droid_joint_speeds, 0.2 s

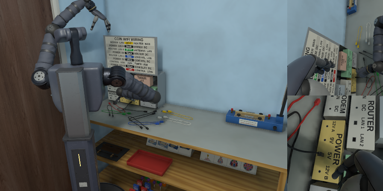R joints 32 47 -59 112 -11 -76 25, 559 -292 859, 36 -68 -64, 91 40 9, 13, tips 15 27 124, 15 67 126, 7 43 74, -10 40 66, -21 39 60. L joints 143 -4 -85 42 -47 97 156, 423 -93 1450, 15 16 -97, -13 98 15, 96, tips 15 12 123, 21 -106 124, 4 -106 125, -13 -107 122, -28 -104 102. Torso joints 701. Base. Camera -1350 -373 1599, 94 -1 -35, -2 -100 -3

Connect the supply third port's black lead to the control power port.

[-0.08, -0.12, 0.19, -0.04, -0.04, -0.63, 0.26, 0.86, 0.000, 0.000, 0.000, 0.000, 0.000, 0.000, 0.000, 0.000, 0.000, 0.000, 0.000, 0.000, 0.000, 0.000, 0.000, 0.00, 0.00, 0.00, 0.01, 0.00, 0.00, 0.00, 0.00, 0.000, 0.000, 0.000, 0.000, 0.000, 0.000, 0.000, 0.000, 0.000, 0.000, 0.000, 0.000, 0.000, 0.000, 0.000, 0.000, 0.000, 0.000, 0.00]
